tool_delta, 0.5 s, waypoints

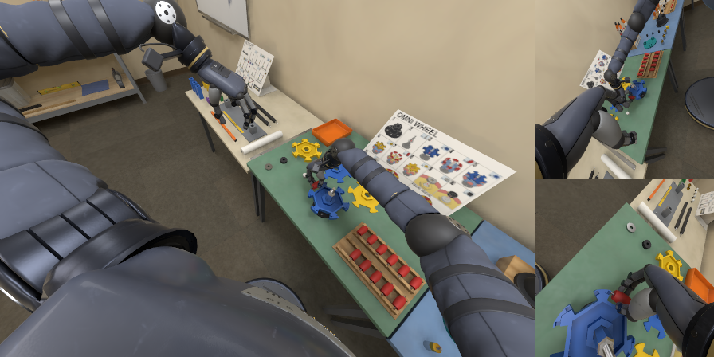R 202 621 420, 19 95 -27, -55 32 77, 18, tips 15 31 124, 24 64 126, 6 64 125, -10 42 56, -22 42 51. L -88 292 395, 1 100 0, -98 1 18, 49, tips 15 -15 124, 24 -79 126, 6 -79 125, -10 -41 66, -22 -40 59. Base. Camera 1522, 0 81 58, 100 0 0

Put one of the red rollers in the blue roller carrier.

R502501512500500500486t501515496i499493498m499493497r500500500l500500500 L500500500501500500501t500500500i500500500m500499500r500500500l500500499 B500500500
